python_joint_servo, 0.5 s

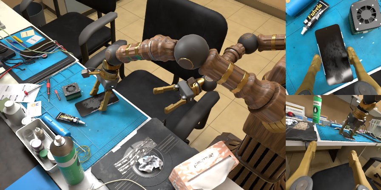R joints 68 -7 82 85 157 -28 -86, 415 316 17, 40 91 -9, 91 -41 0, 92. L joints 124 22 2 64 135 51 82, 590 494 21, 12 40 -91, 96 -28 0, 74. Torso joints 190. Camera 26 848 783, 45 -49 -75, -72 -69 2
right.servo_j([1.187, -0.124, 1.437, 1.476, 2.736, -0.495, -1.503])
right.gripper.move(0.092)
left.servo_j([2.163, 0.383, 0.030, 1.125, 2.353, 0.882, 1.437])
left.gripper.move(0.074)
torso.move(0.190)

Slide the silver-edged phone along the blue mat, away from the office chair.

right.servo_j([1.186, -0.125, 1.437, 1.475, 2.735, -0.493, -1.503])
left.servo_j([2.101, 0.381, 0.039, 1.005, 2.389, 0.958, 1.474])
left.gripper.move(0.072)
